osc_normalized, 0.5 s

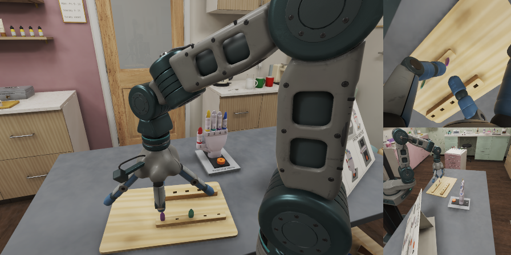R 424 267 950, 0 0 -100, 99 -14 0, 12, tips 0 -16 158, 124 0 138, 0 16 157, -124 0 138. Base. Camera 35 297 1322, 88 -25 -41, -27 -96 0

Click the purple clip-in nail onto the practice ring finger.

[-0.004, 0.001, -0.163, 0.000, 0.000, 0.000, 0.85, 0.000, 0.000, 0.000, 0.000, 0.000, 0.000, 0.000, 0.000, 0.000, 0.000, 0.000, 0.000, 0.000, 0.000, 0.000]
